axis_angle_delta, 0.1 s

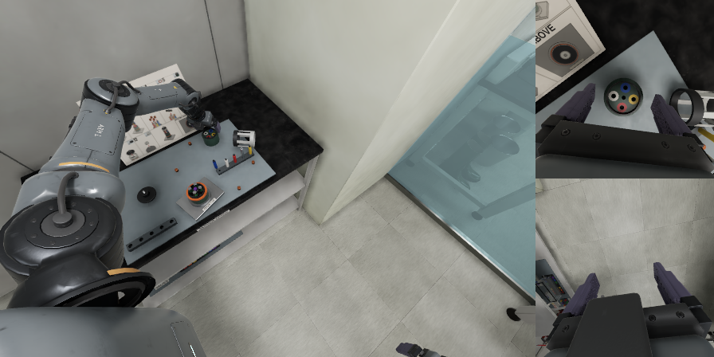R 455 -300 837, 0 0 -100, 0 -100 0, 94. L 388 801 872, 24 24 -94, 71 -70 0, 94. Base. Head 55 59. Camera 199 55 1624, 29 42 -86, 82 -58 0

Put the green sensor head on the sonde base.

right position: 0.0 0.0 0.0
left position: 0.0 -0.1 -2.7; rotation: 0.16 -0.98 -0.09 0.6; gripper: 9.4
base: 0.0 0.0 0.0
